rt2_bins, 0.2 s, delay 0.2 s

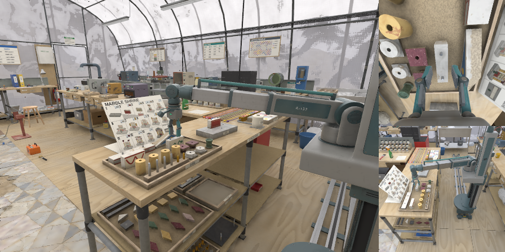R 744 344 959, 0 0 -100, 100 1 0, 44. Base. Camera -16 1086 1294, 64 -72 -27, -75 -66 0

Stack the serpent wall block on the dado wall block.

0 128 128 121 128 128 128 139 128 128 128
